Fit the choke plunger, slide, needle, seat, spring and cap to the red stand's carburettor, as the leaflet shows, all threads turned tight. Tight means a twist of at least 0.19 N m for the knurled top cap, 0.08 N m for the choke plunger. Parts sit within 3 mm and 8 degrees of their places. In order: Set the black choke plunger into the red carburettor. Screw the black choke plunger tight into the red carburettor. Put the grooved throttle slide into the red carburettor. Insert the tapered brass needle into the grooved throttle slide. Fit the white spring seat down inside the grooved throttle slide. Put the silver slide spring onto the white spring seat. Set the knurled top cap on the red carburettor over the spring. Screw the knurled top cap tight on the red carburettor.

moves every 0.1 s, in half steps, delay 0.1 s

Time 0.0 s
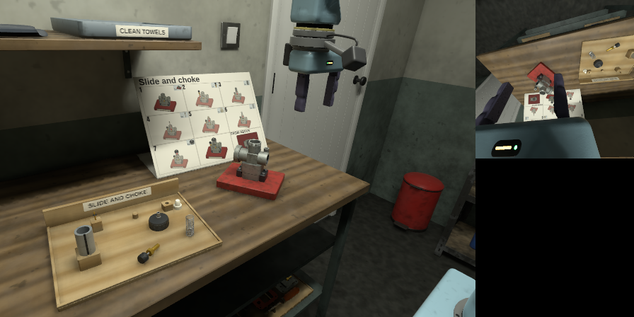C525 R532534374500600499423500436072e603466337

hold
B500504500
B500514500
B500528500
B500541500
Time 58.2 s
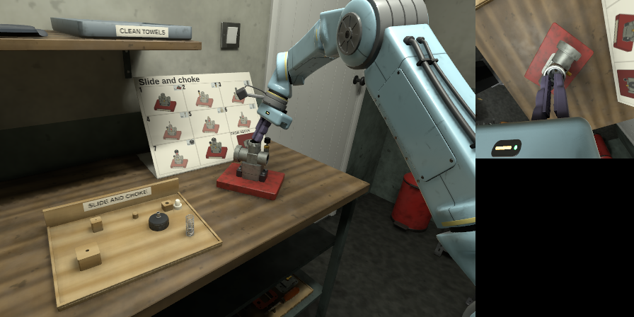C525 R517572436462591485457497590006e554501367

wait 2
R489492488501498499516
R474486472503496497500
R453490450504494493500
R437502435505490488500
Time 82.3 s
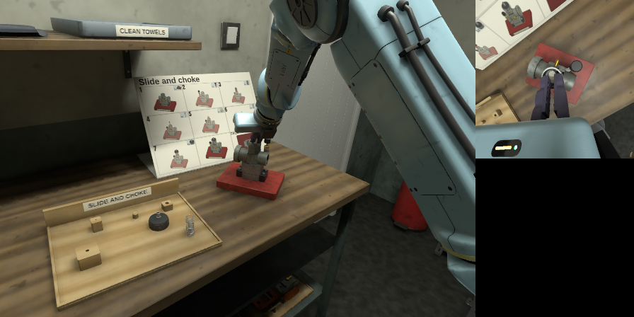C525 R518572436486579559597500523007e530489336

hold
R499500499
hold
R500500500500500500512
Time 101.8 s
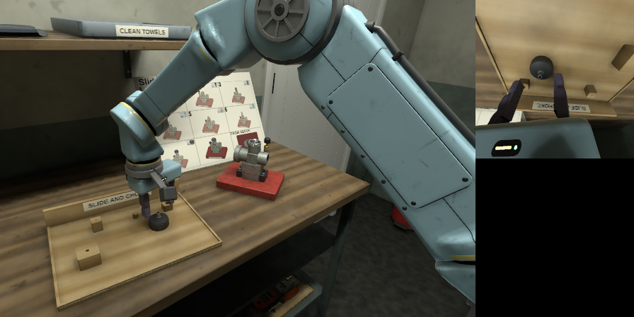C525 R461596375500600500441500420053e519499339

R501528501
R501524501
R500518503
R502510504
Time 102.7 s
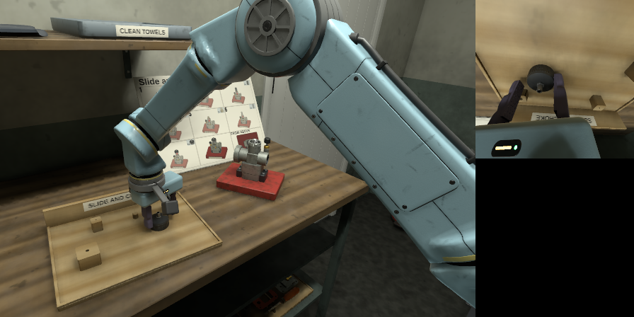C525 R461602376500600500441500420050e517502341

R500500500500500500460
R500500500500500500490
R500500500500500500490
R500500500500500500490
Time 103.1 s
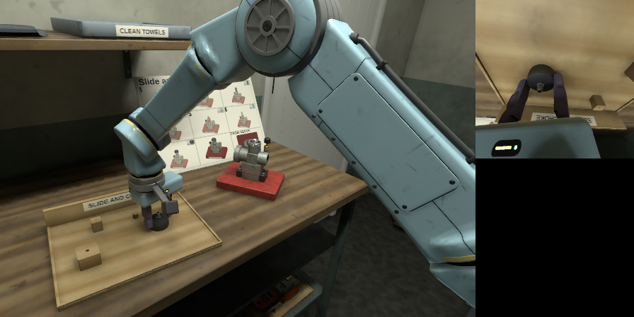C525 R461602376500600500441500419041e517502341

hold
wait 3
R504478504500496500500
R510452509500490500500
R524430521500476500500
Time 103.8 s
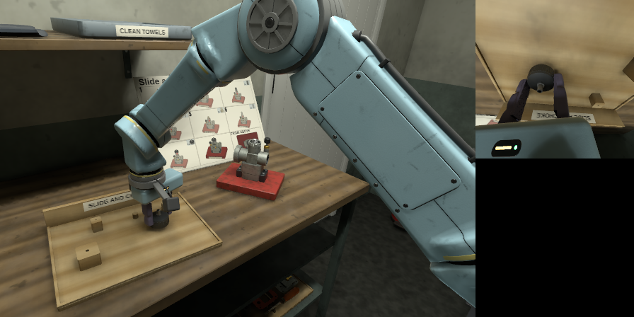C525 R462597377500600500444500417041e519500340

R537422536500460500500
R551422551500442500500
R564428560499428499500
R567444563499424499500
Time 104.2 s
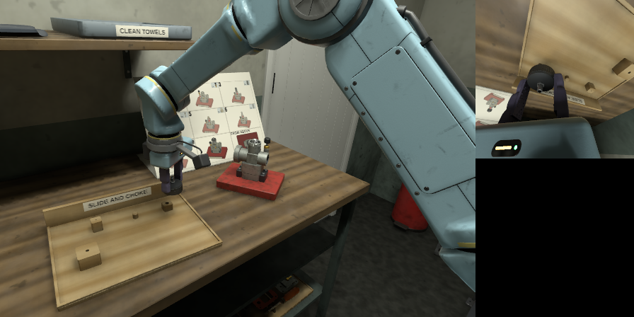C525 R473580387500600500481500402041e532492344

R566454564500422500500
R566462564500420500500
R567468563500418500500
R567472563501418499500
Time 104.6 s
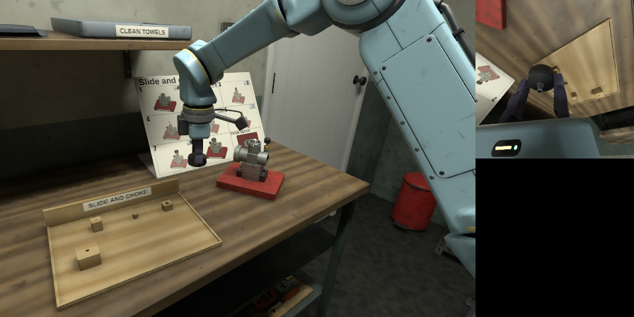C525 R487572401500600500540500408041e545490351

R567472566501420499500
R567476566499422499500
R572480570499422499500e559514542
R576482571500422500500e574524553
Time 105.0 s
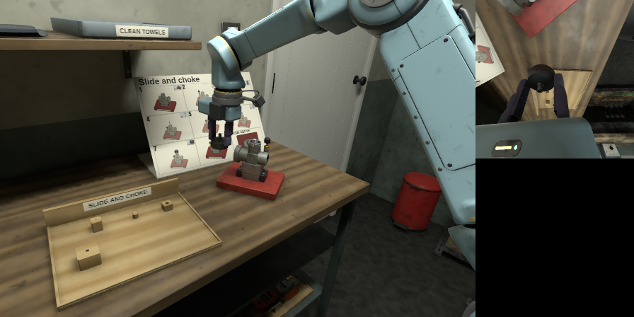C525 R502566415500600500585500447041e556492359

R576484571500432500500e568526547
R572486570500442500500
R558492558500458500500
R548498546500474500500
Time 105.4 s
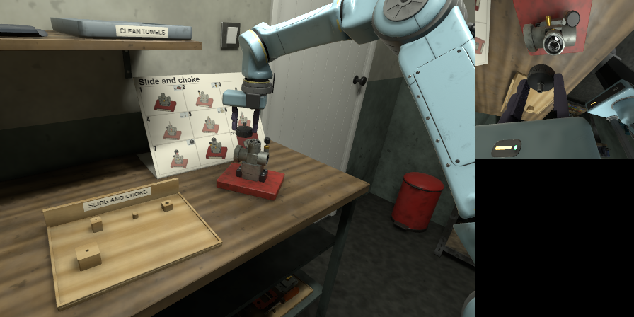C525 R517563430499600500599501488041e568497367

R534502531499486499500
R521502519
R508502509
hold
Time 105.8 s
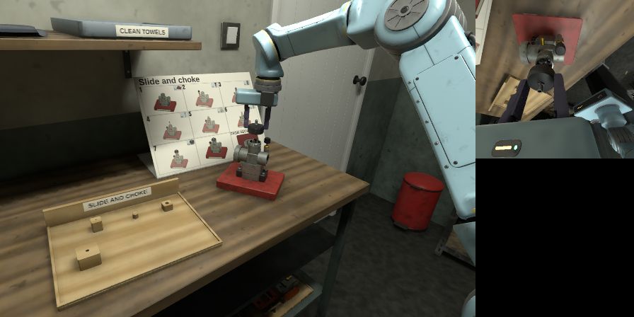C525 R523564435500600499600500494041e570499370

hold
hold
R499502499
R499506499
R500508497
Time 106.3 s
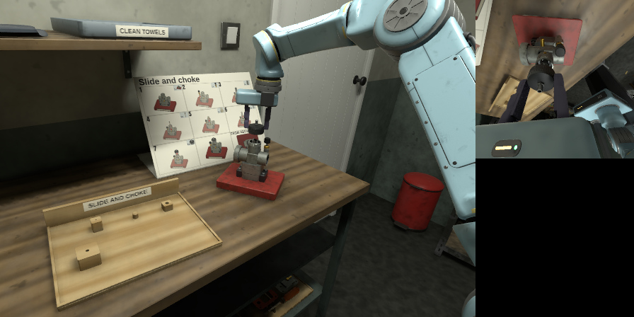C525 R522564435500600499600500494041e570499370

R501510499
R500510500
R500510500
R499510499
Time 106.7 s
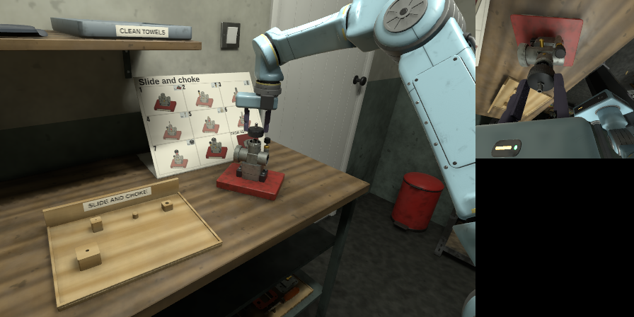C525 R522566435500600499600500494041e570500370

R500510500
R500510500
R501510499
R500510500
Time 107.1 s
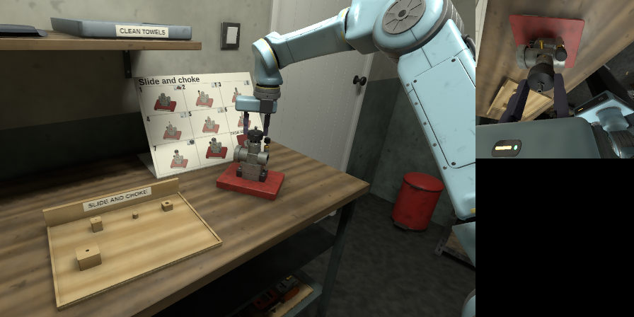C525 R522568435500600499600500494041e570500371

R500510500
R500510500
R500510500
R500510500
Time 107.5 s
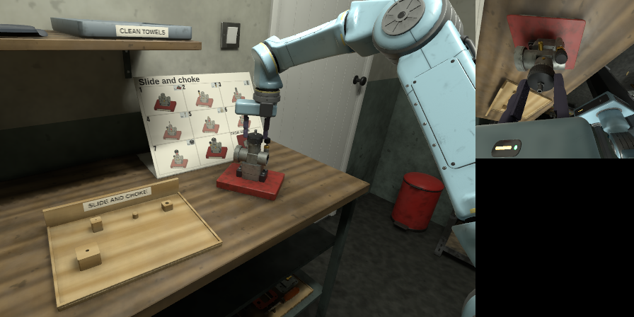C525 R522570435500600500600500494041e570501371

R500510500500498500500
R499506499
R499504499
R499504499500500500500
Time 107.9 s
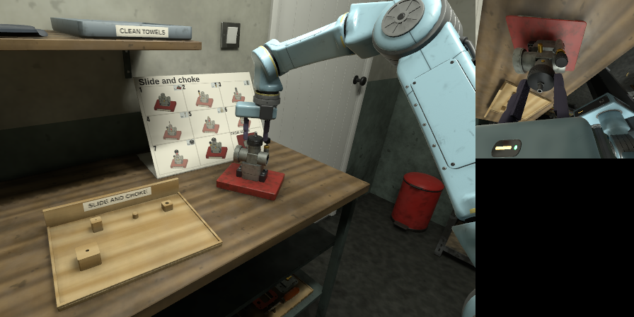C525 R522572435500600500600500494041e570501372

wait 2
R498502493500528500500
R497500489500558500500
R494500486500580500500
R492500485500592500500
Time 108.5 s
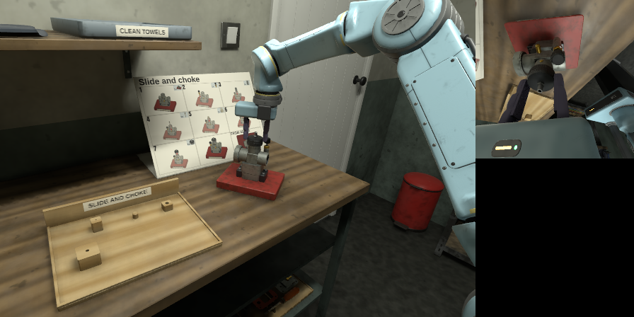C525 R522572433500600500594500466041e568499369

R486500485501600501500
R485500487501602501500
R482500490501604501500e478492488
R481500494501604501500
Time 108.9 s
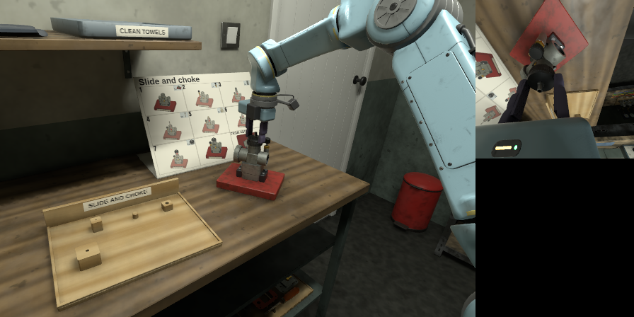C525 R520572431500600500547500411041e563497366

R480500495500606503500
R479500500501606501500
R480500504501610501500
R481500507501610501500
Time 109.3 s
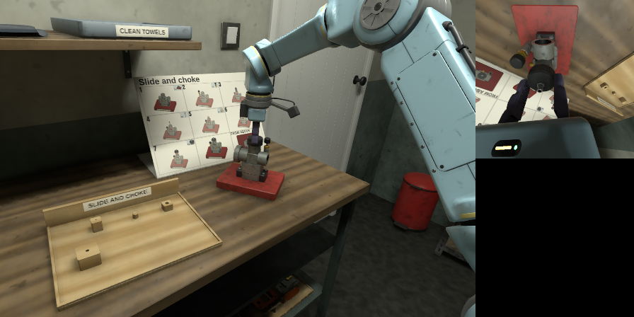C525 R516572430500600500470500405041e556497364

R484500509501610501500
R485500514500610500500
R488500516500614500500
R492500517501616501500
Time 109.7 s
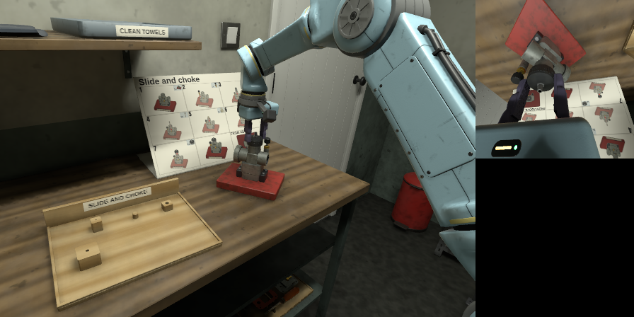C525 R513572433500600500409500459041e549499364

R497500519501616501500
R502500518500616500500
R505500518499616501500
R508500515501616501500
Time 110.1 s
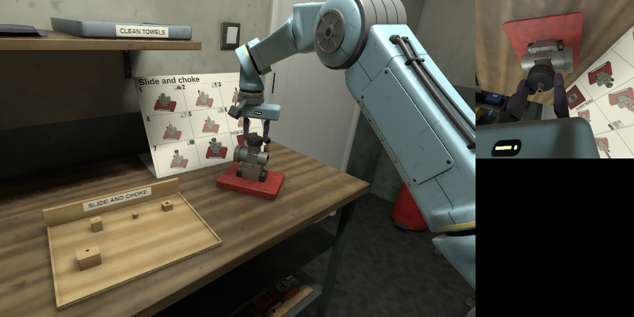C525 R513572437500600500409500543041e543503364

R512500514501614501500
R516500509501614501500
R517500505501616501500
R518500500501614501500
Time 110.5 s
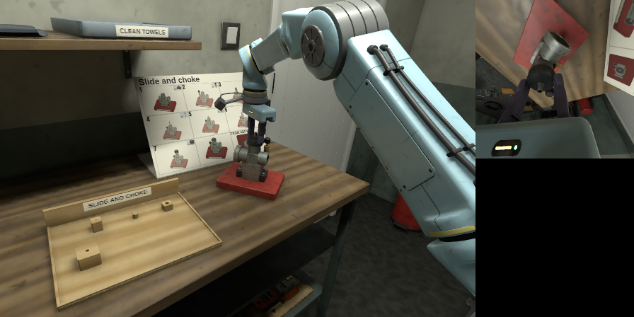C525 R516572440501600500473501596041e539505364

R518500498503616503500
R518500492503614503500
R516500488503616500500e480492480
R513500485501614499500
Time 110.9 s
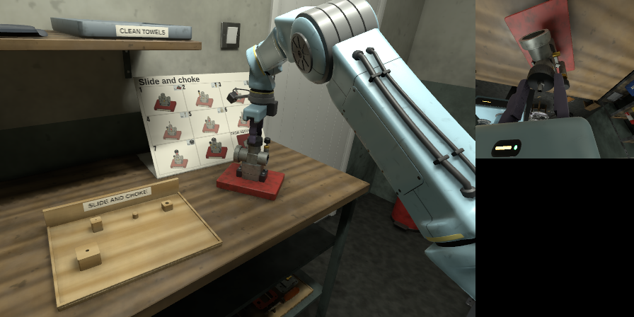C525 R520572439500600500555500583041e535505361

R510500482500616500500
R507500480500614500500
R503498479501610499500
R500498482501592499500
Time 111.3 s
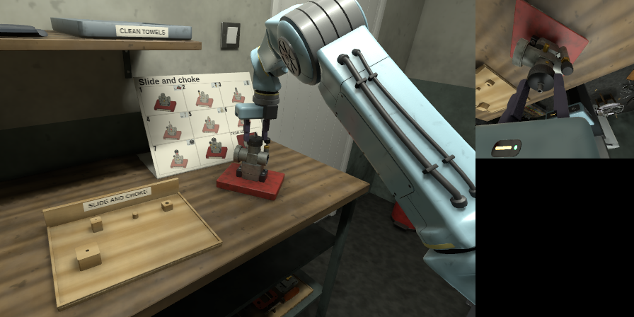C525 R522572436500600500599500512041e528505356

R499498486500570500510e459518480
R500496492500538500507e465520488
R501496496
hold
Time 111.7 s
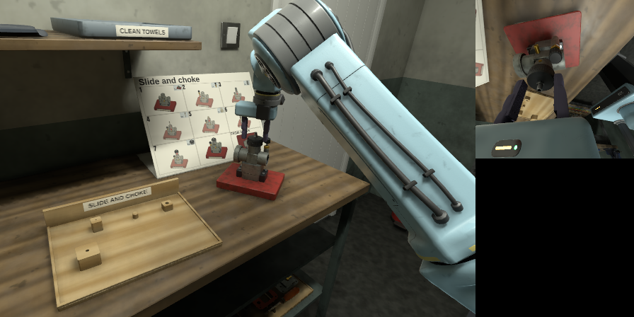C525 R522572433500600500595500470048e522508353

hold
hold
R500500500
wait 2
R503498505500472500500
R506498511500442500500
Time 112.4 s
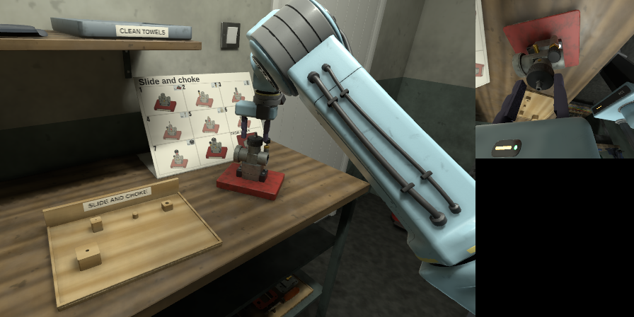C525 R522572433500600500596500473048e523507353

R505498518500416500500
R498500523499398499500
R493500523499390499500
R488498519500388500500
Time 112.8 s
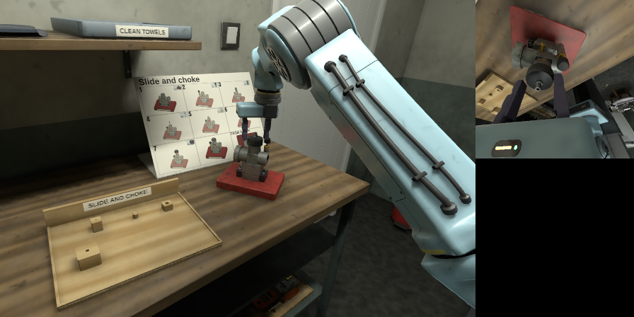C525 R523572437500600500593500538048e530506358

R485500516500388500500
R482500514500388500500
R478500510499390499500
R476500506499388499500
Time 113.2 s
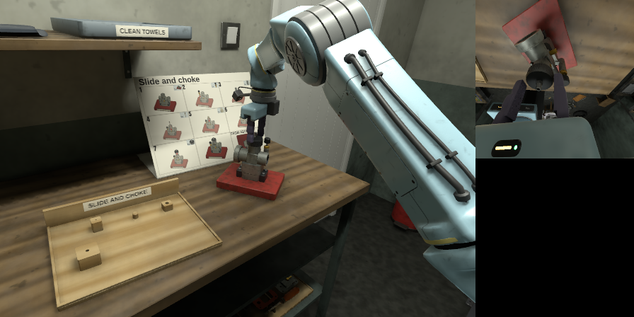C525 R519571441500600500534500594048e536506362

R476502500499388499500
R479500497500390500500
R478498491500390500500
R481500485500390500500
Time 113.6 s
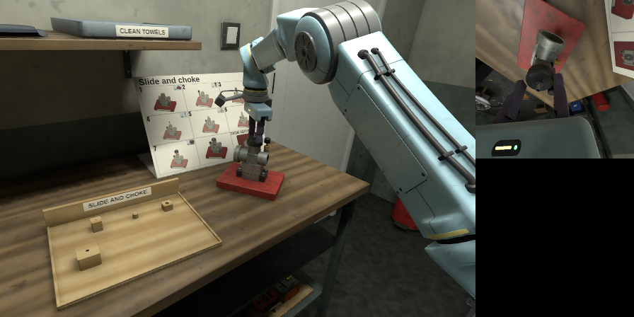C525 R514571441500600500452500588048e539505364

R485502481499390499500
R489500479499390499500
R492500479500390500500
R497500476500388500500
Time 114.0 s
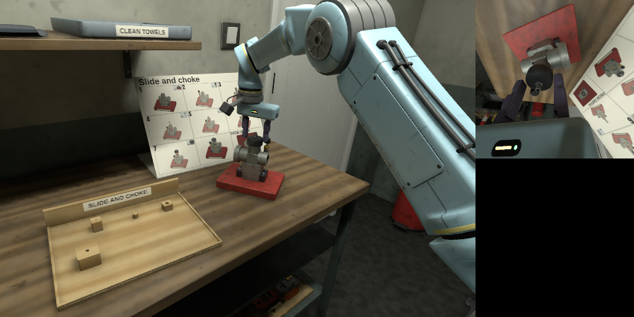C525 R511571437500600500403500524048e544502363

R503500476500388497500
R506500478500388497500
R512500481500388500500
R516500485500388500500
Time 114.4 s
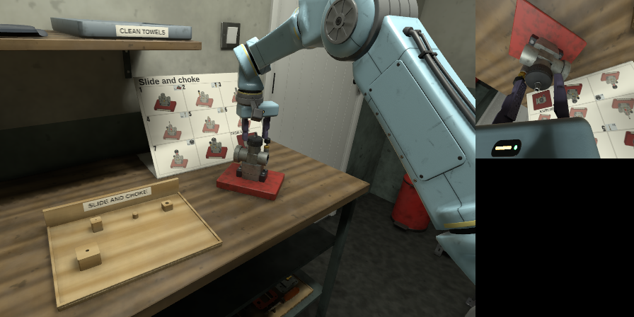C525 R512572432500600500417500444048e550497362

R520500486499390499500
R521500489499388499500
R521498495500392500500
R523500499500394500500
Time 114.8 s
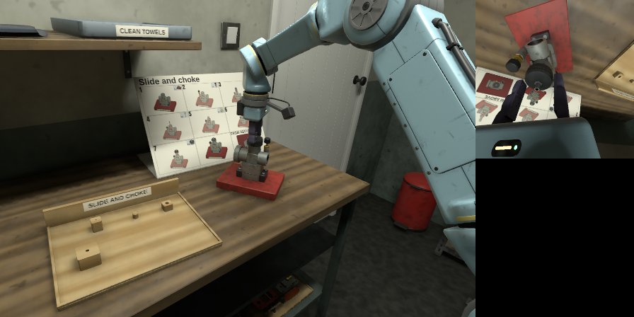C525 R516571429500600500486500401048e558495363

R521502503500394500500
R520502507499396499500
R518500513499400499500
R515500516500400500500
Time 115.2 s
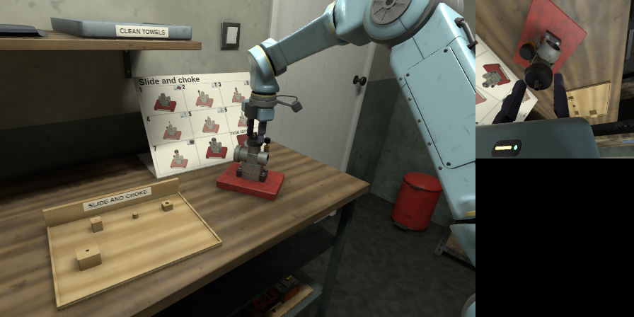C525 R521572430500600500560500420048e564496366

R512500516500402500500
R509500516500412500500
R504502514500430500500
R499504510500450500500
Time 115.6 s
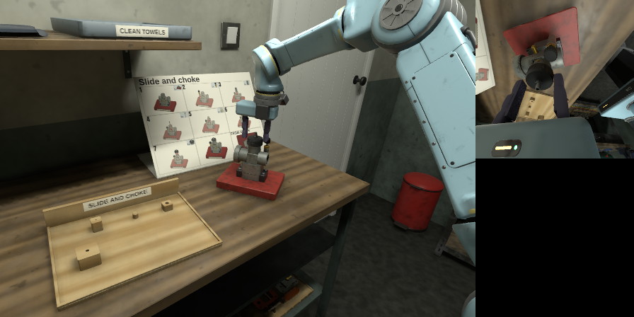C525 R523572434500600500597500476048e569499369

R496504507499470499460
R496502504500488500460
R497500500500498500460
R499500499500502500460
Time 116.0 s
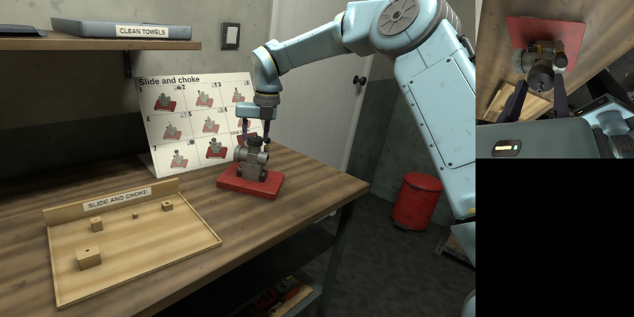C525 R523572435500600500600500495041e568500371

R499500499500502500490
R499500499500500500490
R499500499500500500490
hold
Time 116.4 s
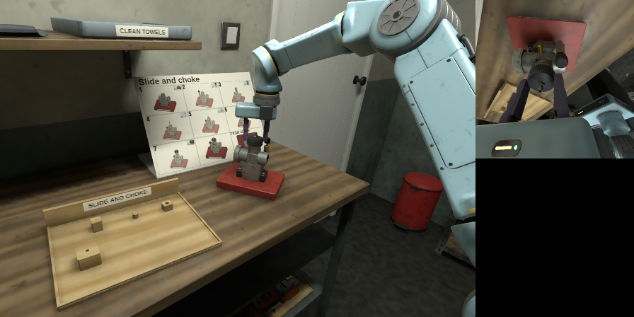C525 R522572435500600500600500494041e568500371

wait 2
R498500493500526500500
R497500489500558500500
R495500485500580500500
R491500484500594503500
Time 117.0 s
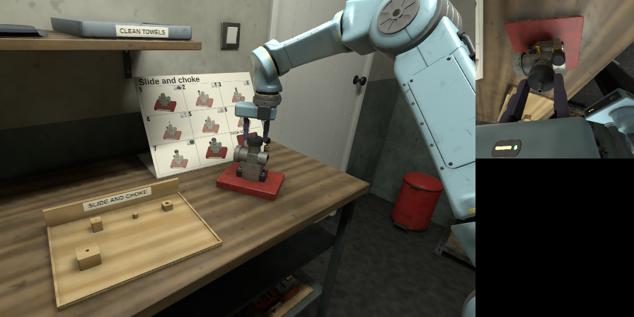C525 R522572434500600500594500467041e566498368

R488500484500600503500
R484500485501602501500
R481500488501604501500e477494487
R480500493501604501500
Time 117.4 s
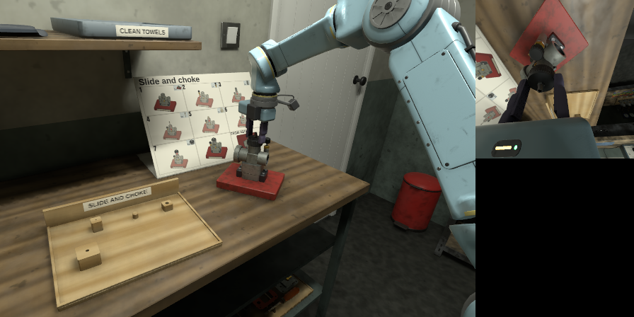C525 R520572431501600500547500412041e561496365

R480498495501606501500
R479498500501608501500
R478498504503610503500
R479498508503610503500
